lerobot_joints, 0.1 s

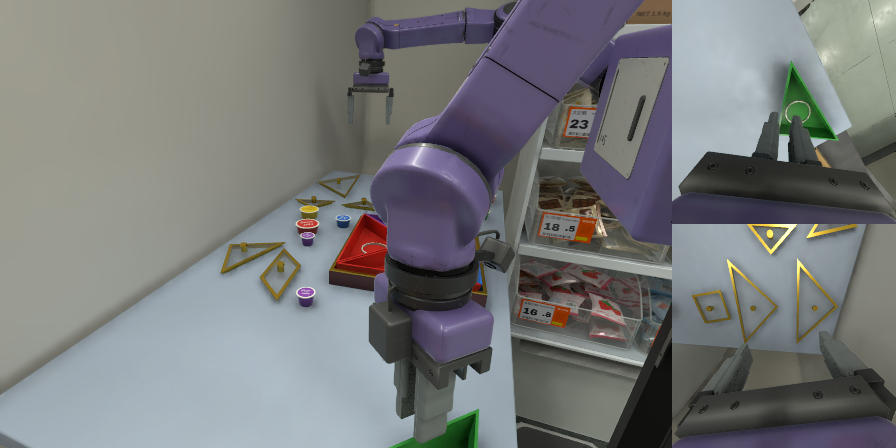R joints 121 38 45 59 92 101 -128, 621 -380 201, 0 0 -100, 96 27 0, 94. L joints 164 27 -25 130 -34 -37 60, 331 422 66, -6 6 -100, -70 71 9, 18. Torso joints 727. Base. Camera 320 675 355, 32 -86 -40, -93 -36 1
{"right_j1.pos": 121.4, "right_j2.pos": 38.0, "right_j3.pos": 45.1, "right_j4.pos": 58.7, "right_j5.pos": 91.9, "right_j6.pos": 101.1, "right_j7.pos": -127.7, "right_grip.pos": 100, "left_j1.pos": 164.2, "left_j2.pos": 27.4, "left_j3.pos": -25.5, "left_j4.pos": 129.6, "left_j5.pos": -34.2, "left_j6.pos": -37.1, "left_j7.pos": 60.0, "left_grip.pos": 19, "t1.pos": 727.1, "forward.pos": 0.0, "left.pos": 0.0, "turn_left.pos": 0.0}

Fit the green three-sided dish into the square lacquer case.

{"right_j1.pos": 121.4, "right_j2.pos": 38.0, "right_j3.pos": 45.1, "right_j4.pos": 58.8, "right_j5.pos": 91.9, "right_j6.pos": 101.1, "right_j7.pos": -127.7, "right_grip.pos": 100, "left_j1.pos": 163.2, "left_j2.pos": 27.5, "left_j3.pos": -25.5, "left_j4.pos": 129.7, "left_j5.pos": -34.9, "left_j6.pos": -35.8, "left_j7.pos": 60.0, "left_grip.pos": 19, "t1.pos": 727.1, "forward.pos": -0.1, "left.pos": 0.0, "turn_left.pos": 0.0}
